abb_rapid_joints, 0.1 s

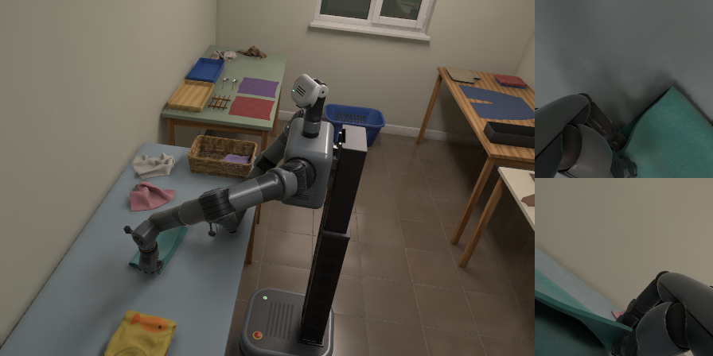R joints 30 15 -81 77 -47 -78 109, 544 49 840, 64 -8 -76, 76 -8 65, 0, tips 15 39 124, 24 51 125, 6 51 127, -13 48 121. L joints 78 65 -111 86 114 -46 104, 566 291 838, -11 -73 -67, -10 -66 74, 0, tips 17 -39 124, 24 -51 125, 6 -49 125, -13 -48 121. Torso joints 712. Base. Camera 62 1423 2098, 7 -82 -57, -98 -15 9
T_ROB_R: MoveAbsJ [30.3,15.1,-80.5,76.9,-47.2,-78.2,109.0], vmax, fine, tool0;
T_ROB_R: g_MoveTo 0.0;
T_ROB_R: Set_thumb [15.4,39.3,124.2];
T_ROB_R: Set_index [23.8,51.5,125.2];
T_ROB_R: Set_middle [5.6,51.2,126.5];
T_ROB_R: Set_ring [-12.6,47.9,121.1];
T_ROB_L: MoveAbsJ [77.7,65.0,-110.6,85.7,113.9,-46.3,103.7], vmax, fine, tool0;
T_ROB_L: g_MoveTo 0.0;
T_ROB_L: Set_thumb [16.5,-39.1,123.7];
T_ROB_L: Set_index [23.8,-51.3,125.2];
T_ROB_L: Set_middle [5.6,-49.2,124.7];
T_ROB_L: Set_ring [-12.6,-47.5,121.3];
Set_torso [711.9];
Set_base [0.0,0.0,0.0];

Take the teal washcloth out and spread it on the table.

T_ROB_R: MoveAbsJ [29.7,14.6,-81.3,76.0,-48.7,-79.2,110.2], vmax, fine, tool0;
T_ROB_R: Set_thumb [21.0,71.6,108.9];
T_ROB_R: Set_index [22.7,33.2,116.8];
T_ROB_R: Set_middle [5.6,38.0,119.4];
T_ROB_R: Set_ring [-13.1,48.1,121.1];
T_ROB_L: MoveAbsJ [77.1,65.3,-110.6,86.2,113.9,-45.7,103.5], vmax, fine, tool0;
T_ROB_L: Set_thumb [21.0,-69.4,109.5];
T_ROB_L: Set_index [21.8,-30.9,116.0];
T_ROB_L: Set_middle [5.6,-40.1,119.6];
T_ROB_L: Set_ring [-12.2,-48.4,121.3];
